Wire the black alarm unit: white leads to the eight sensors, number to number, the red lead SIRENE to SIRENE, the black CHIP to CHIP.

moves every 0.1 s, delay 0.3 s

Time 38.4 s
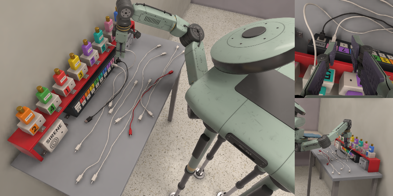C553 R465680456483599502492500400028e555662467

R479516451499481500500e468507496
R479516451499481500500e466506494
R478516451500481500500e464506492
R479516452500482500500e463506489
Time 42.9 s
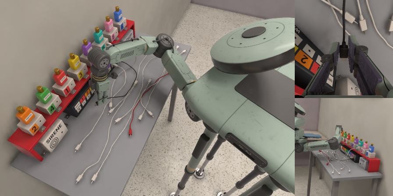C553 R445703402486599491556500417016e521672461

R530500547500513499500e550497509
R530499548500514500500e555490505
R530499547501513500500e549494502
R529500547501513499500e543504502
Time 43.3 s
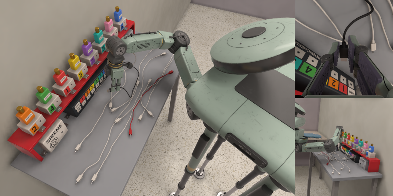C553 R458703419485599493541500409016e542674469

R529501548500513499500e540506500
R528500546500513500500e538503497
R528499546501513500500e540492492
R529499547501513500500e537490490
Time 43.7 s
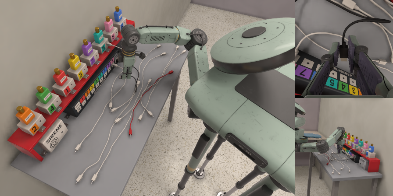C553 R473702443484599497519500402016e564673471

R529499548500514500500e532496491
R529501547500513500500e527503493
R529501548500513499500e522503494
R527501548501513499500e517503495
